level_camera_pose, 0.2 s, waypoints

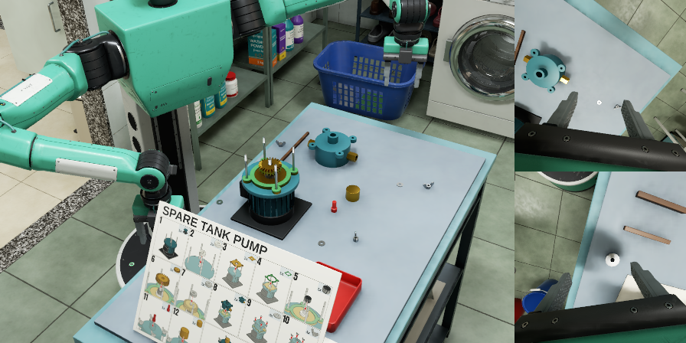R -264 1040 1083, 0 100 1, 100 0 -8, 92. L 356 862 1481, 0 100 0, 98 0 -18, 68. Base. Camera 1123, -2 61 79, 100 4 0
R434760521500600501600500492092 L589716620500600500598500482068 B500500500

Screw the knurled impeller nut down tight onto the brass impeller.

R433763520500600500600500492092
